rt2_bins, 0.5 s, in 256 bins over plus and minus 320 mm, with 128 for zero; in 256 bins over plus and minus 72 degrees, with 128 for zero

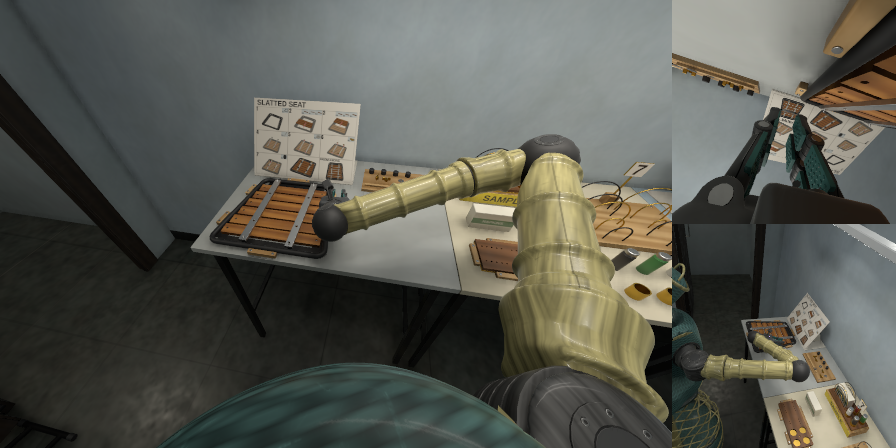R 716 -225 93, 84 -36 -40, 40 92 0, 20. Base. Head -18 45. Camera 128 -26 594, 67 -22 -71, -31 -95 0

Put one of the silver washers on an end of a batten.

0 105 177 127 128 128 156 215 128 128 128 128 128
